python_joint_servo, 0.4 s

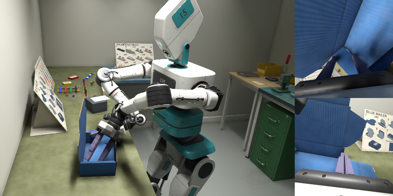R joints 89 5 -136 122 26 -117 150, 458 -138 877, 89 -32 -32, -33 -94 2, 2. L joints 104 12 -122 107 57 -78 31, 528 87 883, 61 22 -76, -74 -19 -65, 67. Torso joints 343. Base. Camera 819 1015 1564, -47 -80 -36, -87 48 6
right.servo_j([1.549, 0.083, -2.366, 2.130, 0.447, -2.036, 2.612])
right.gripper.move(0.002)
left.servo_j([1.819, 0.204, -2.129, 1.869, 0.999, -1.358, 0.533])
left.gripper.move(0.067)
torso.move(0.343)
base.move(0.000, 0.000, 0.000)

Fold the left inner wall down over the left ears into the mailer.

right.servo_j([1.545, 0.088, -2.364, 2.115, 0.474, -2.006, 2.589])
right.gripper.move(0.000)
left.servo_j([1.828, 0.275, -2.156, 1.907, 0.970, -1.339, 0.518])
torso.move(0.342)
